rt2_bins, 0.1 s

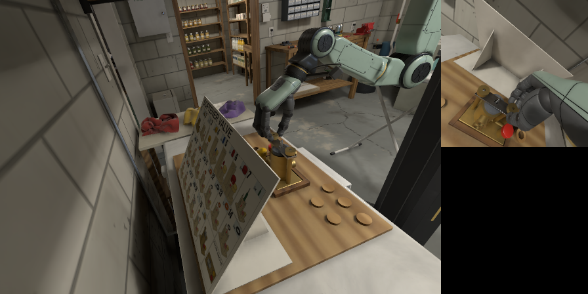R 484 211 159, 2 2 -100, 88 48 3, 19, tips 19 36 148, 31 74 149, 8 74 150, -13 52 67. Base. Camera 499 752 476, 24 -80 -55, -97 -20 -13

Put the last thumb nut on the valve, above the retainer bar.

0 128 128 128 128 128 128 209 128 126 128 128 129 128 128 129 128 128 128 128 128 128 128
